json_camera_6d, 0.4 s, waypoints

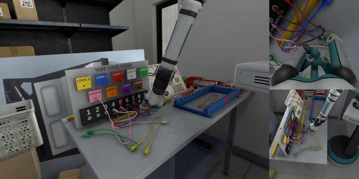R 87 120 755, -17 75 64, 45 64 -63, 24, tips 0 16 123, 31 -11 150, -15 -20 76, 12 -15 98, -33 -11 150. Base. Camera 386, -7 -96 -27
{"arm": {"position": [0.087, 0.120, 0.755], "rotation": [0.879, -0.181, 0.441, 0.447, 0.636, -0.630], "gripper": 0.024, "thumb": [0.000, 0.016, 0.123], "index": [0.031, -0.011, 0.150], "middle": [-0.015, -0.020, 0.076], "ring": [0.012, -0.015, 0.098], "little": [-0.033, -0.011, 0.150]}, "base": [0.000, 0.000, 0.000]}

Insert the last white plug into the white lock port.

{"arm": {"position": [0.087, 0.120, 0.755], "rotation": [0.879, -0.181, 0.440, 0.446, 0.636, -0.630], "gripper": 0.031, "thumb": [0.000, 0.027, 0.105], "index": [0.052, -0.017, 0.150], "middle": [-0.013, -0.017, 0.092], "ring": [0.012, -0.017, 0.094], "little": [-0.054, -0.017, 0.150]}, "base": [0.000, 0.000, 0.000]}
